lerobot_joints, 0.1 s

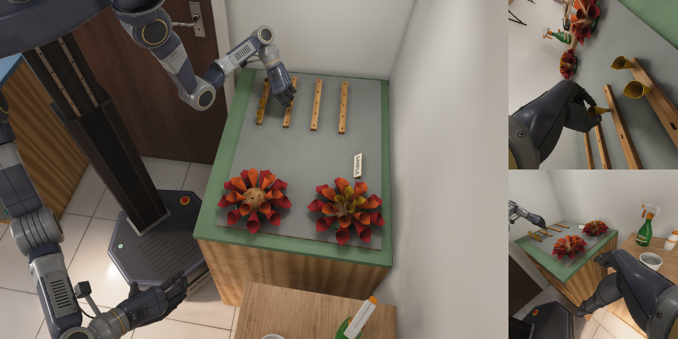R joints 17 44 -11 45 65 -104 -47, 500 -123 174, -55 42 -72, 52 85 10, 96, tips 15 -12 123, 21 106 124, 4 106 125, -13 107 122, -28 104 102. L joints 83 21 12 73 41 -101 -139, 212 588 79, 32 38 -87, -76 65 0, 6, tips 15 -33 124, 15 -64 125, 7 -44 71, -10 -40 63, -21 -39 57. Torso joints 698. Base. Camera 899 -103 1066, -45 34 -83, 65 76 -5
{"right_j1.pos": 16.5, "right_j2.pos": 44.3, "right_j3.pos": -11.2, "right_j4.pos": 45.0, "right_j5.pos": 65.4, "right_j6.pos": -104.0, "right_j7.pos": -46.8, "right_grip.pos": 100, "right_thumb_x.pos": 14.9, "right_thumb_y.pos": -12.0, "right_thumb_z.pos": 123.1, "right_index_x.pos": 21.1, "right_index_y.pos": 105.6, "right_index_z.pos": 124.2, "right_middle_x.pos": 4.0, "right_middle_y.pos": 106.3, "right_middle_z.pos": 125.3, "right_ring_x.pos": -12.5, "right_ring_y.pos": 106.7, "right_ring_z.pos": 121.6, "right_little_x.pos": -28.2, "right_little_y.pos": 104.3, "right_little_z.pos": 102.2, "left_j1.pos": 83.5, "left_j2.pos": 20.5, "left_j3.pos": 11.9, "left_j4.pos": 73.2, "left_j5.pos": 41.4, "left_j6.pos": -101.0, "left_j7.pos": -139.5, "left_grip.pos": 7, "left_thumb_x.pos": 15.2, "left_thumb_y.pos": -32.5, "left_thumb_z.pos": 124.3, "left_index_x.pos": 15.2, "left_index_y.pos": -63.8, "left_index_z.pos": 124.8, "left_middle_x.pos": 6.6, "left_middle_y.pos": -43.8, "left_middle_z.pos": 70.9, "left_ring_x.pos": -9.8, "left_ring_y.pos": -40.0, "left_ring_z.pos": 63.1, "left_little_x.pos": -20.9, "left_little_y.pos": -39.1, "left_little_z.pos": 56.8, "t1.pos": 697.5, "forward.pos": 0.0, "left.pos": 0.0, "turn_left.pos": 0.0}

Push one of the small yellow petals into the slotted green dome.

{"right_j1.pos": 16.6, "right_j2.pos": 44.3, "right_j3.pos": -11.2, "right_j4.pos": 44.9, "right_j5.pos": 65.4, "right_j6.pos": -104.0, "right_j7.pos": -46.8, "right_grip.pos": 100, "right_thumb_x.pos": 14.9, "right_thumb_y.pos": -12.0, "right_thumb_z.pos": 123.1, "right_index_x.pos": 21.1, "right_index_y.pos": 105.6, "right_index_z.pos": 124.3, "right_middle_x.pos": 3.9, "right_middle_y.pos": 106.3, "right_middle_z.pos": 125.3, "right_ring_x.pos": -12.6, "right_ring_y.pos": 106.7, "right_ring_z.pos": 121.6, "right_little_x.pos": -28.2, "right_little_y.pos": 104.3, "right_little_z.pos": 102.2, "left_j1.pos": 81.6, "left_j2.pos": 17.9, "left_j3.pos": 12.5, "left_j4.pos": 79.4, "left_j5.pos": 42.7, "left_j6.pos": -101.1, "left_j7.pos": -133.9, "left_grip.pos": 0, "left_thumb_x.pos": 16.1, "left_thumb_y.pos": -40.9, "left_thumb_z.pos": 121.5, "left_index_x.pos": 16.6, "left_index_y.pos": -55.1, "left_index_z.pos": 123.0, "left_middle_x.pos": 6.6, "left_middle_y.pos": -43.8, "left_middle_z.pos": 68.6, "left_ring_x.pos": -9.9, "left_ring_y.pos": -40.1, "left_ring_z.pos": 60.8, "left_little_x.pos": -20.2, "left_little_y.pos": -39.7, "left_little_z.pos": 54.6, "t1.pos": 697.5, "forward.pos": 0.0, "left.pos": 0.0, "turn_left.pos": 0.0}
